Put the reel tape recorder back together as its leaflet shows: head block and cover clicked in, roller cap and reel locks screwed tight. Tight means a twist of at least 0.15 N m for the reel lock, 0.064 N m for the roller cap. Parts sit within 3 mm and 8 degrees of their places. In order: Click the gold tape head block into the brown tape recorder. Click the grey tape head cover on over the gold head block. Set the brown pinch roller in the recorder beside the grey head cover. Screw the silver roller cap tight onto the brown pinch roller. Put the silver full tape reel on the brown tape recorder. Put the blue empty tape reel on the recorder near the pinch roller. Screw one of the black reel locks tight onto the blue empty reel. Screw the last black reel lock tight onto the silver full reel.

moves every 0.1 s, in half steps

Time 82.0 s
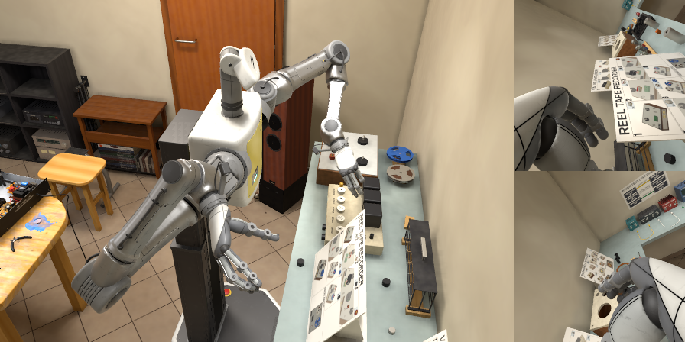C538 R500675398587539471462516409104t509490633i525612635m507613635r489613631e406705412 L585750540549582472508528596037t514476634i525422636m507423636r489457571e574676660

B522445500
B520452500
B516460500
B512470500
B507483500
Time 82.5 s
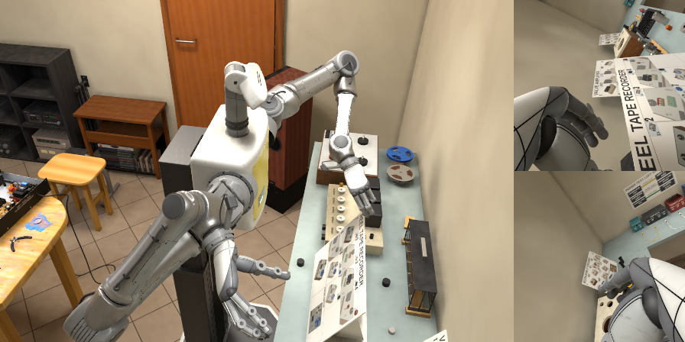C538 R503675374587539471462517409104t509490633i525612635m507613635r489613631e410705386 L588750517549582472508528596037t514476634i525422636m507423636r489457571e578676635

hold
hold
hold
hold
hold
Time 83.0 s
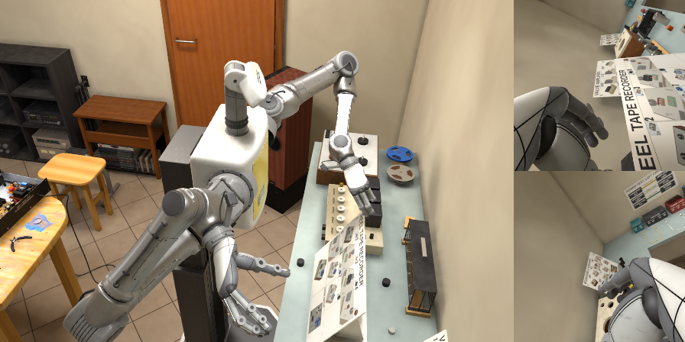C538 R503674376587539471462516409104t509490633i525612635m507613635r489613631e410705385 L588749518549582471508529596037t514476634i525422636m507423636r489457571e578676633

hold
hold
hold
hold
hold
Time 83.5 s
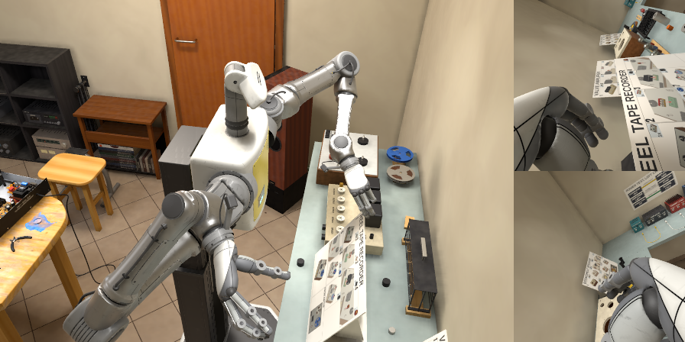C538 R503674375587539471462516409104t509490633i525612635m507613635r489613631e410705385 L588749518549582472508528596037t514476634i525422636m507423636r489457571e578676633

L502500490502500502500
L507502472504502506500
L512504448508504510500
L519506429511506516500
L524508409513506521500e559458382
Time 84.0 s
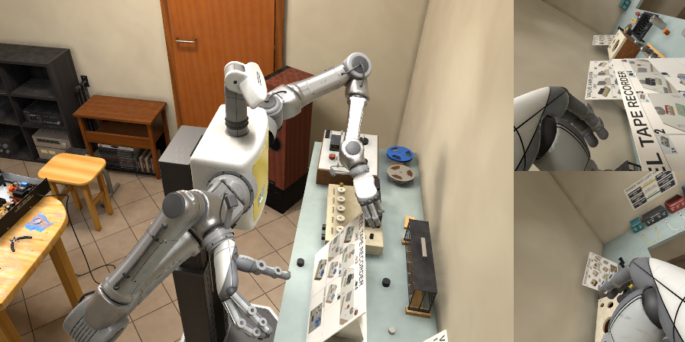C538 R503674375587539471462516409104t509490633i525612635m507613635r489613631e410705385 L591751508542587475508524597037t514476634i525422636m507423636r489457571e587673621

L526510397515506523500e556452368
L527510393517506523500e544450358
L527508393515506523500e530454357
L529510393515506525500
L529510393515504525500
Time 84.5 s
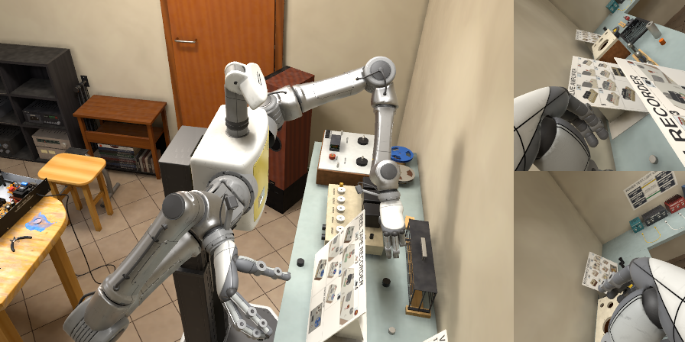C538 R503674375587539471462516409104t509490633i525612635m507613635r489613631e410705385 L599755477517598488510510599037t514476634i525422636m507423636r489457571e597660583

L528512397515504523500
L526518403515504521500
L521534419511502516500
L515552439507500512500
L509576466504500506500
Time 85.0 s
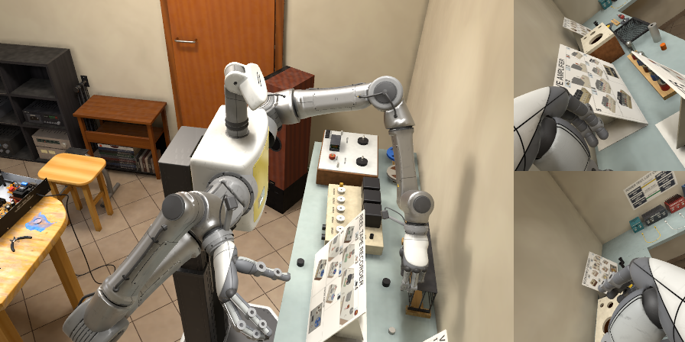C538 R503675374587539471462516409104t509490633i525612635m507613635r489613631e410705385 L605765454500600499512500599037t514476634i525422636m507423636r489457571e595659548

L505594488502502502500
L502608502
L500610504
L498610504
L496610502498502498500
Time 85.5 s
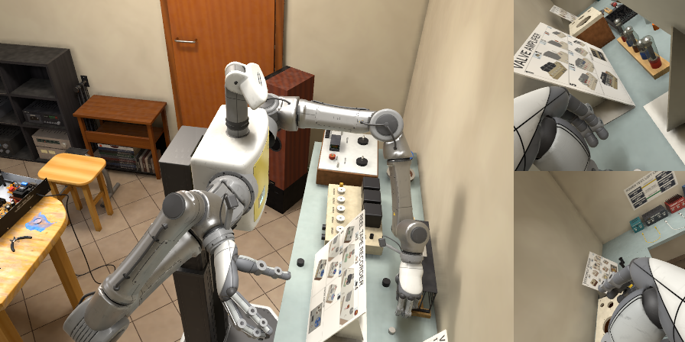C538 R503674375587539471462516409104t509490633i525612635m507613635r489613631e410705385 L605794454499600500513500599037t514476634i525422636m507423636r489457571e598684543

L496598502
L498582504
L500558504
L500538504500500500500
L498516502
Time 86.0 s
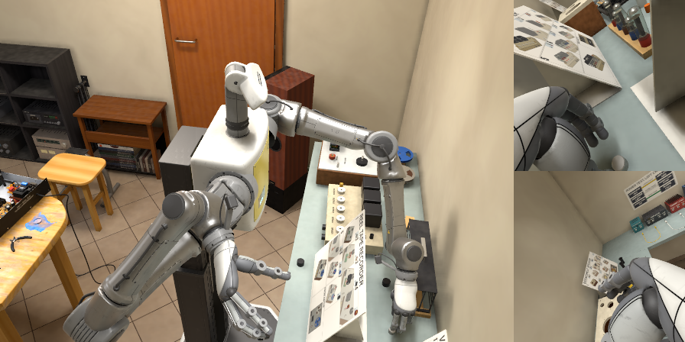C538 R503674375587539471462516409104t509490633i525612635m507613635r489613631e410705385 L605811454499600500514500599037t514476634i525422636m507423636r489457571e596703542

hold
hold
L498498504
hold
hold
L500506500t500497499i500503499m500502499
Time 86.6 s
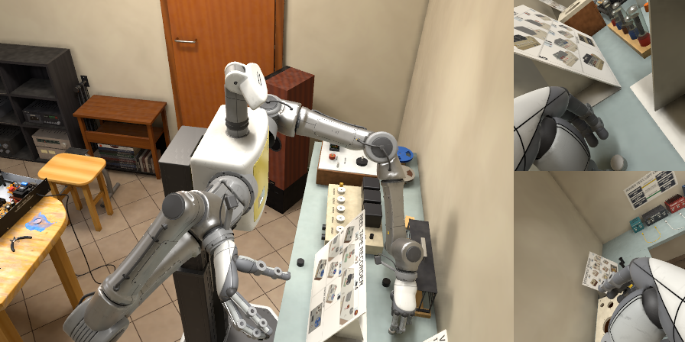C538 R503674375587539471462516409104t509490633i525612635m507613635r489613631e410705385 L605811454500600500514500599037t514476634i525422636m507423636r489457571e596703542

L500514498t501492499i500505499m500504499r500500498
L498526498t500498500i500502500m500501500r500499500
L498532498t500495499i500503499m500502499r500500499
L498534500t499503500i500499500m500499500r500500501
L500532502
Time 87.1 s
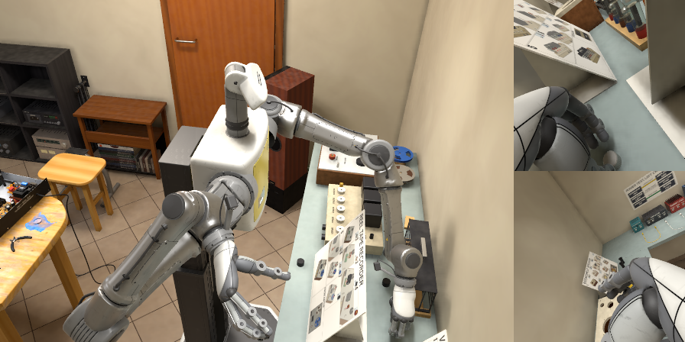C538 R503674375587539471462516409104t509490633i525612635m507613635r489613631e410705385 L605819453499600500514500599028t515470633i525427635m507426634r489456570e594710540

L498524502
L498516502
hold
hold
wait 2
Lt500500501i500501500m500501500
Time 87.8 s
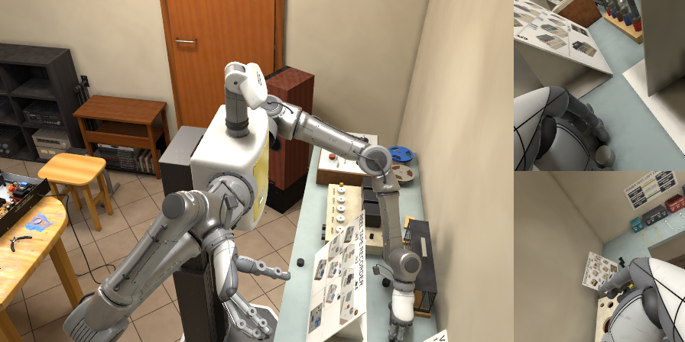C538 R503674375587539471462516409104t509490633i525612635m507613635r489613631e410705385 L605823453500600500514500599032t515474634i525425635m507425635r489456571e593714539

L498500502500500498500t501496500i500504500m500504500
Lt501496500
Lt501495500i500504500m500504500
Li500504500m500504500
Lt501497500i500504500m500504500
